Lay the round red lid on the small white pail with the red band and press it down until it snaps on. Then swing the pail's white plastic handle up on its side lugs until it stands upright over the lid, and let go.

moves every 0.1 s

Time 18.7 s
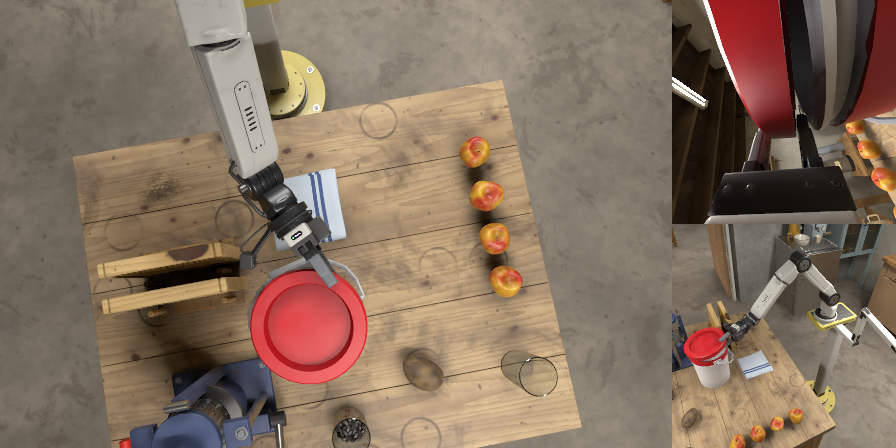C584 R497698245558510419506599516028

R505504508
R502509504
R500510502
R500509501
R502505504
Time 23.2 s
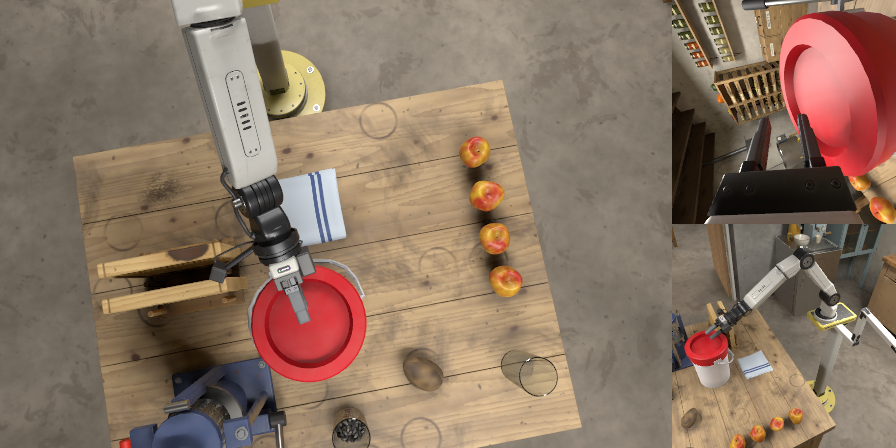C584 R484694234531537412488593535031

R487491546490502499500
R485502546490501499500
R484515543492500499500
R486530534495498498500
R489541523499497498500
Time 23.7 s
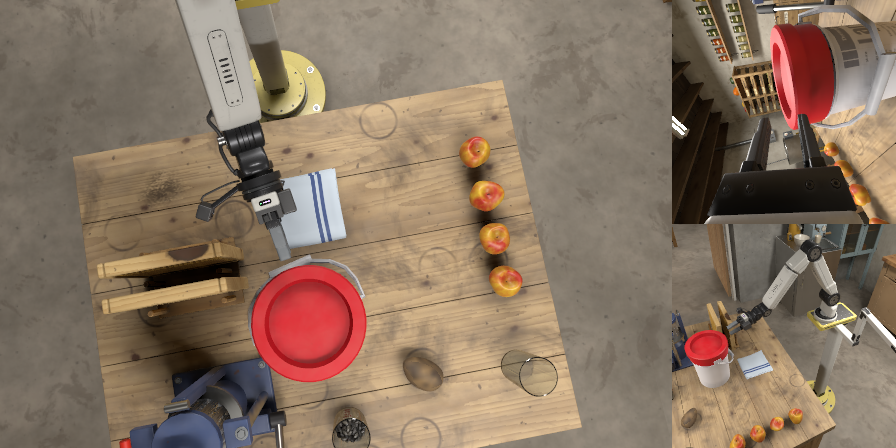C584 R477701256532524408490597522031

R493548511502497499500
R496550503502497499500
R497546499
R497540499500498499500
R497532500498498499500
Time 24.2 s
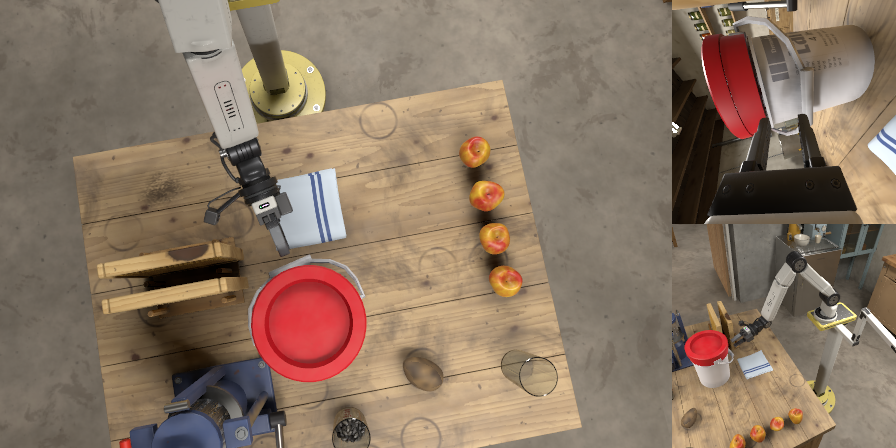C584 R475724257536525410491597523031

R497524502497499499500
R498513502
R500505500499500500500
hold
R500500500
R500500499
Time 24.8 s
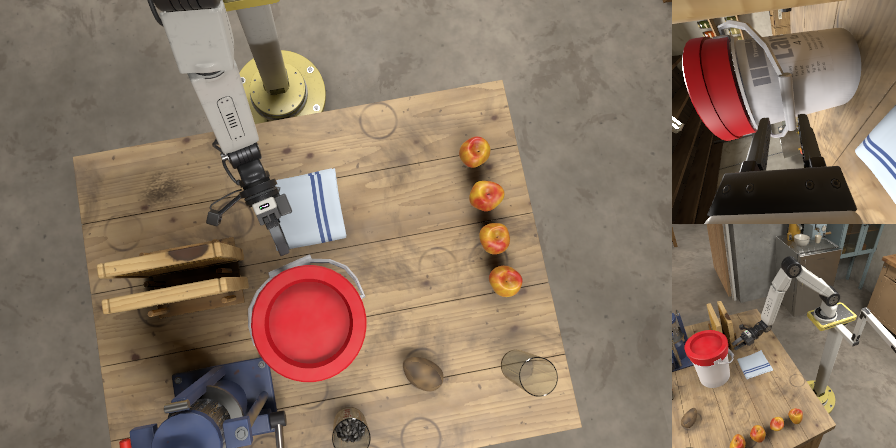C584 R474729258537522410492598520031

R503503494
R505507488
R506508485499500499500
R506506484
R506504487
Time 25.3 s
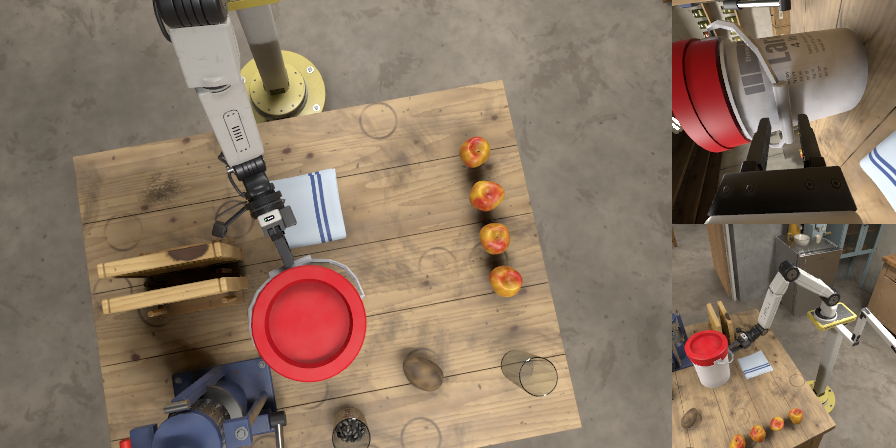C584 R476732252537521410492598519031

R504502490
R502501495
hold
hold
R500500500500500500497
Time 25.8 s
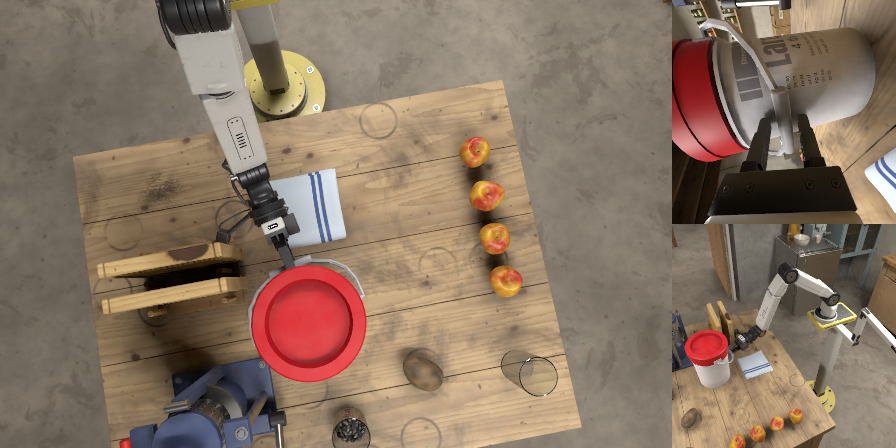C584 R477733249537521410492598519031

hold
hold
R500500500500500500497
hold
R500500500500500500497
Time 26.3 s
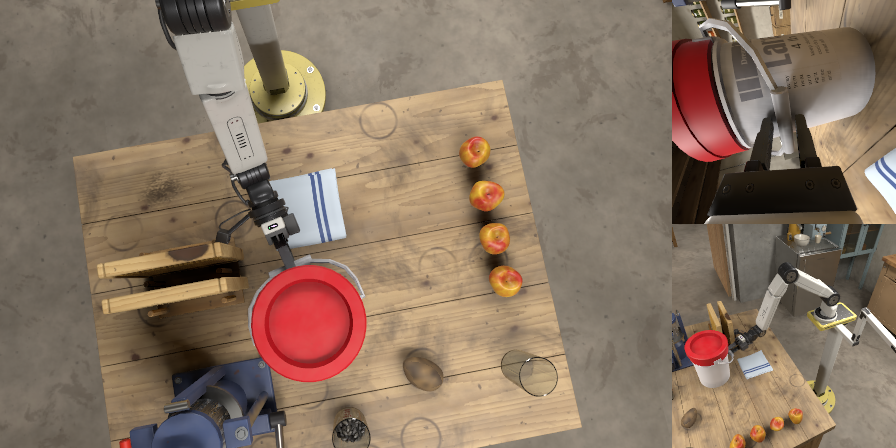C584 R477733249537521410492598519022

hold
R500500500500500500497
hold
R500500500500500500497
hold
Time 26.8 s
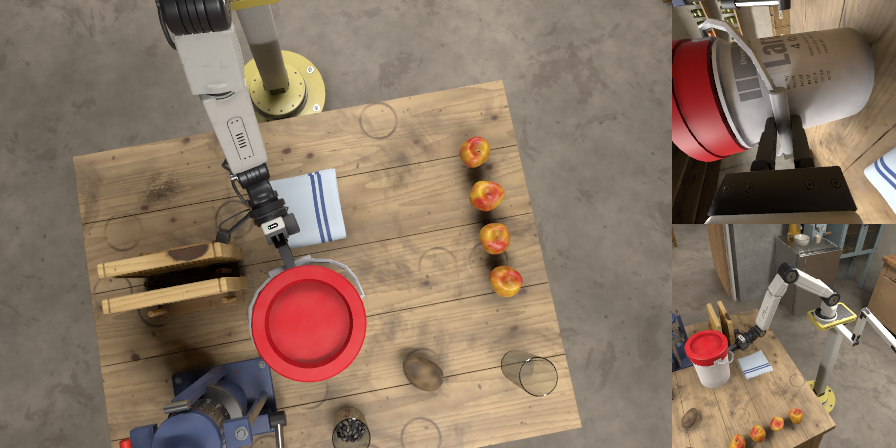C584 R477733249537521410492598520016

R500499499500500500497
hold
hold
R500498500
R498492504501500500500
R497483508502500501500
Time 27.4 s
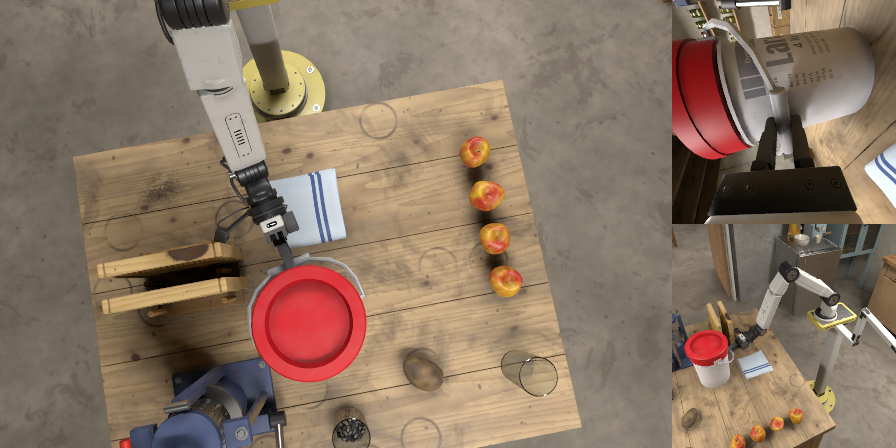C584 R477731251537522410492597521016

R496473510503500501500
R496466510504500501500
R497460506504500502500
R499458502505500502500
R501458496505500502500
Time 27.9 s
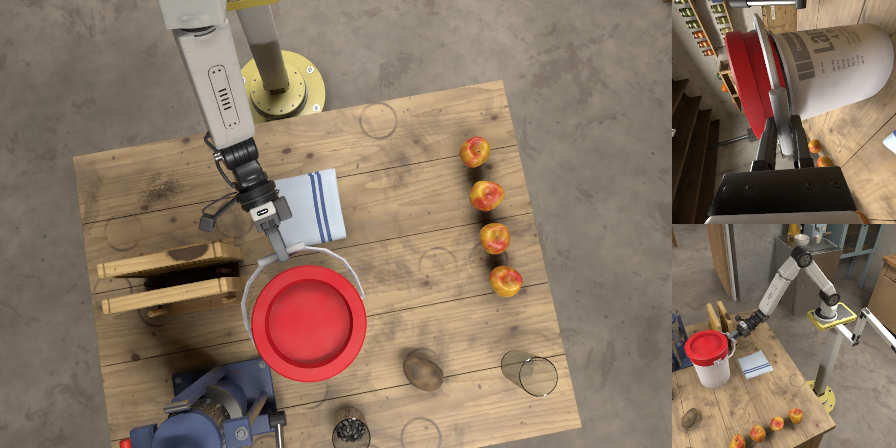C584 R476712254537531412488595528015

R504459491505500502500
R506460484504501501500
R509462479
R511467474501500500500
R512472471
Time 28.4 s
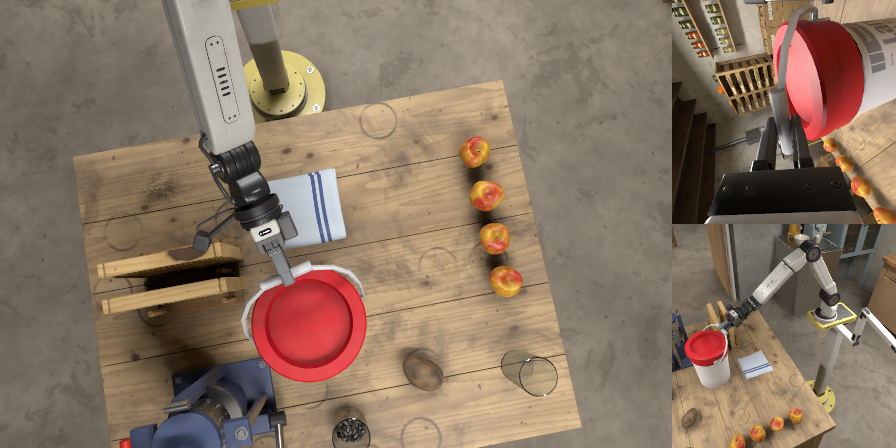C584 R480692244536536414486593533015

R512479470
R512484470
R510490473
R509494477
R507497481
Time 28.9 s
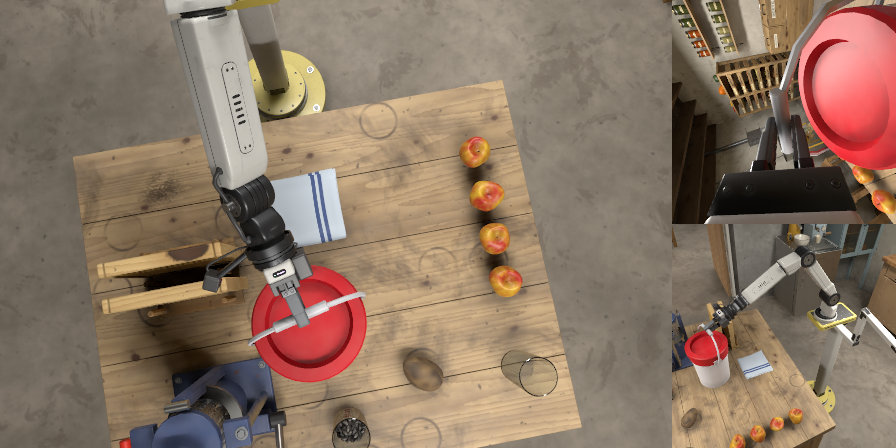C584 R486686230536536414486593533015

R505499486
R503500492
hold
hold
hold
R499500500500501500523
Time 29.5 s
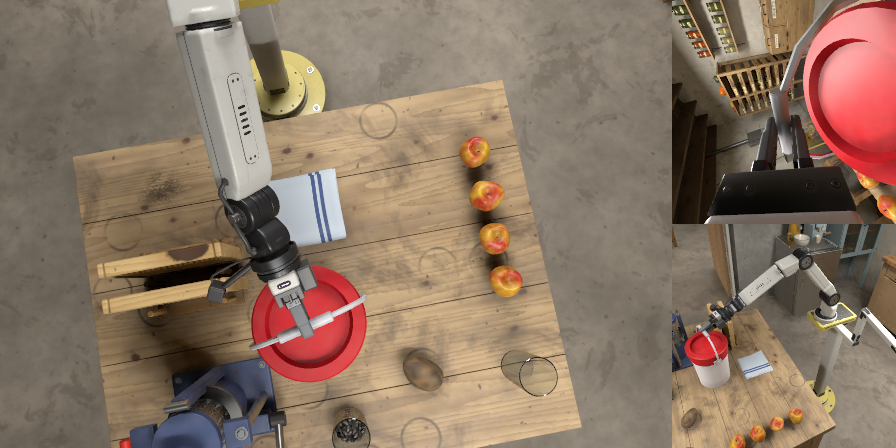C584 R487686227536536414486593533014

hold
hold
hold
R499498504
R496495512
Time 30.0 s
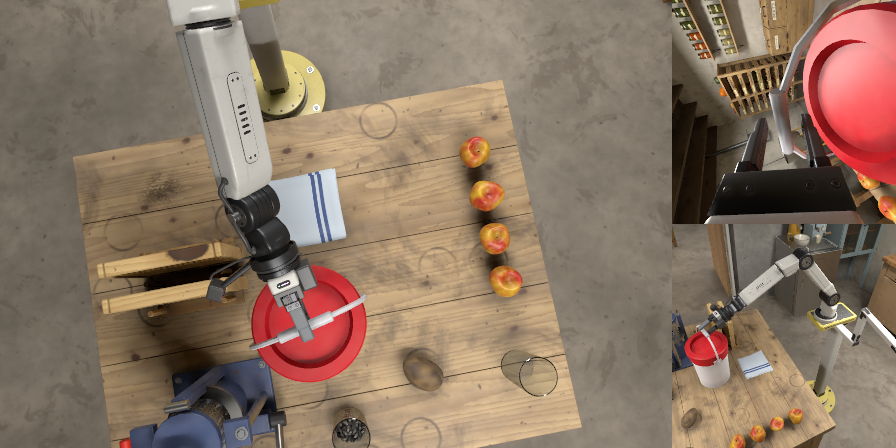C584 R487686227535536414487593533037

R491491520
R488489526
R488488529
R489488529
R490490525
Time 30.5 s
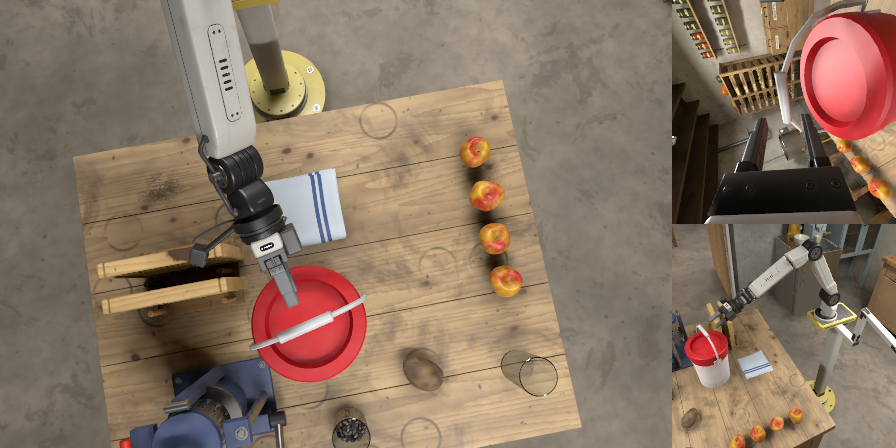C584 R481680241535536414487593533037

R491491521
R494494515
R497497508
hold
hold
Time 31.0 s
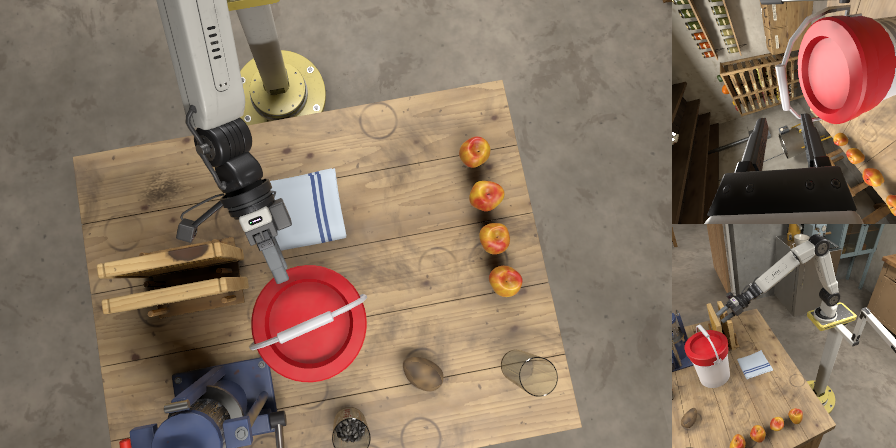C584 R478678247535536414487593533037

hold
hold
hold
hold
hold
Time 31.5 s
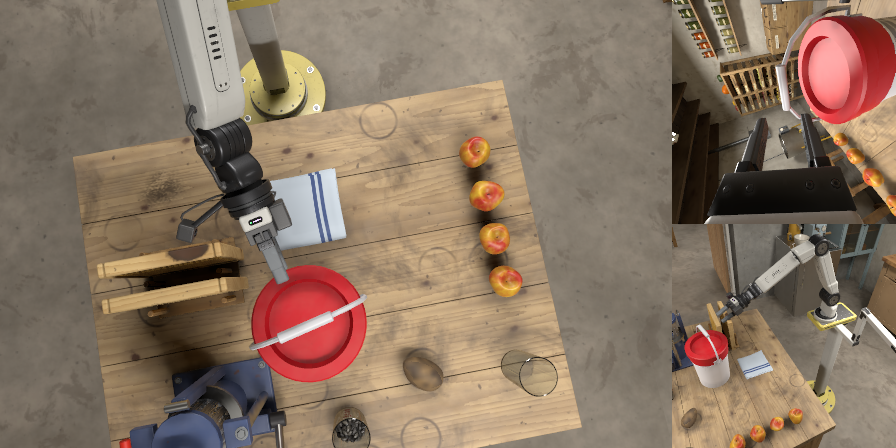C584 R478677247535536414487593533037

hold
hold
hold
hold
hold
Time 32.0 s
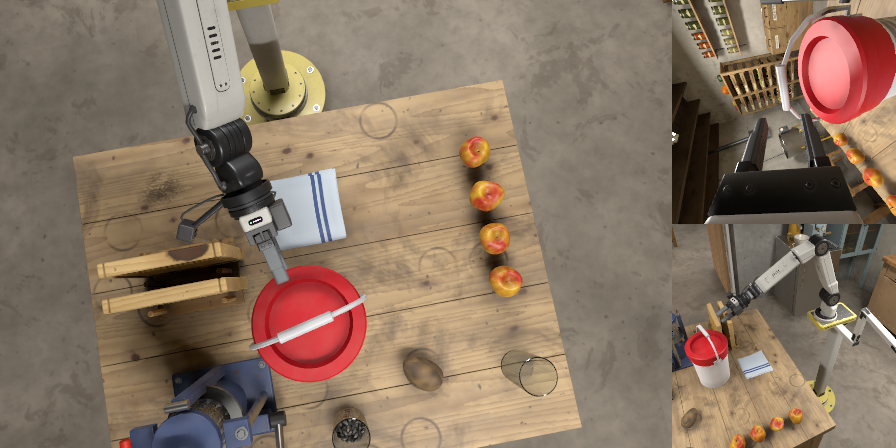C584 R478677247535536414487593533037

done
